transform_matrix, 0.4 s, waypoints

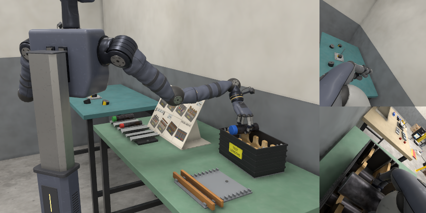R 398 -691 144, -3 4 -100, -74 -67 0, 36, tips 16 20 124, 24 71 125, 7 72 125, -10 43 56, -22 42 51. L 551 282 510, 68 -69 -25, -72 -70 -1, 96, tips 15 12 123, 21 -106 124, 4 -106 125, -13 -107 122, -28 -104 102. Base. Camera -1045 -837 637, 90 36 -26, 37 -93 -1
right matrix: 0.669 -0.742 -0.033 0.398 -0.741 -0.670 0.035 -0.691 -0.049 0.001 -0.999 0.144; gripper: 0.036; thumb: 0.016 0.020 0.124; index: 0.024 0.071 0.125; middle: 0.007 0.072 0.125; ring: -0.010 0.043 0.056; little: -0.022 0.042 0.051
left matrix: 0.166 -0.717 0.677 0.551 -0.181 -0.697 -0.694 0.282 0.969 -0.008 -0.245 0.510; gripper: 0.096; thumb: 0.015 0.012 0.123; index: 0.021 -0.106 0.124; middle: 0.004 -0.106 0.125; ring: -0.013 -0.107 0.122; little: -0.028 -0.104 0.102
base: 0.000 0.000 0.000

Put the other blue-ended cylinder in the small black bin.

right matrix: 0.670 -0.742 -0.032 0.397 -0.741 -0.670 0.033 -0.688 -0.045 0.002 -0.999 0.100; gripper: 0.021; thumb: 0.018 0.052 0.114; index: 0.022 0.056 0.121; middle: 0.006 0.056 0.119; ring: -0.011 0.043 0.056; little: -0.021 0.041 0.051
left matrix: 0.164 -0.717 0.678 0.549 -0.178 -0.697 -0.694 0.285 0.970 -0.007 -0.242 0.510
